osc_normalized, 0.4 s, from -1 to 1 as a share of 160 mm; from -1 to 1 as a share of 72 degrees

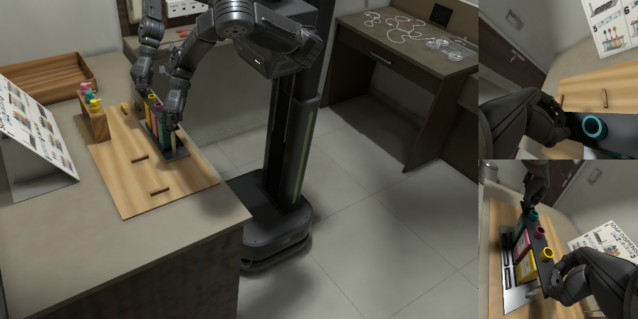R 460 -134 953, -1 0 -100, 78 62 -1, 17, tips 13 26 103, 21 54 105, 5 57 105, -8 33 53, -17 33 48. L 462 90 950, -1 0 -100, -75 -66 0, 17, tips 14 -23 104, 19 -54 104, 4 -52 103, -8 -34 52, -17 -33 48. Base. Camera 819 1045 1698, -41 -63 -66, -86 51 4

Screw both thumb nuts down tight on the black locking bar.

[0.008, 0.003, 0.000, -0.001, -0.006, -0.503, 0.91, -0.013, -0.114, 0.055, 0.007, 0.059, 0.022, 0.006, 0.058, 0.034, 0.001, -0.001, -0.013, -0.003, 0.000, -0.013, 0.001, -0.005, -0.006, -0.004, 0.004, -0.601, 0.92, -0.031, 0.134, 0.089, 0.005, -0.067, 0.033, 0.007, -0.068, 0.036, 0.001, 0.001, -0.013, -0.002, 0.000, -0.016, 0.000, 0.000, 0.000]
